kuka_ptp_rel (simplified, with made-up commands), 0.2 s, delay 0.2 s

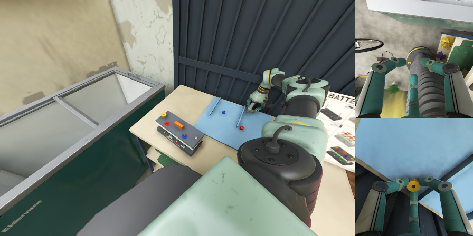R joints 61 87 -85 43 -98 86 76, 252 -796 845, 0 0 -100, 85 53 0, 24, tips 0 -21 146, 18 10 146, -17 10 145. L joints 131 63 -118 119 -105 109 -18, 391 329 1064, -1 0 -100, 83 -56 -1, 39, tips 0 28 147, 24 -14 147, -24 -14 147. Torso joints 356. Base. Head -37 47. Camera 87 -50 1391, 54 -41 -73, -60 -80 0

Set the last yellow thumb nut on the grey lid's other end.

R: PTP_REL {A1 2.89, A2 2.94, A3 1.99, A4 6.48, A5 -5.79, A6 3.78, A7 1.04}
R: GRIP(8.2)
R: SET_thumb({thumb_x 0.0, thumb_y -1.2, thumb_z 1.4})
R: SET_index({index_x 1.6, index_y 1.0, index_z 1.6})
R: SET_middle({middle_x -2.3, middle_y 0.7, middle_z 1.5})
L: PTP_REL {A1 0.03, A2 0.06, A3 -0.01, A4 0.03, A5 -0.02, A6 0.02, A7 -0.03}
L: GRIP(39.1)
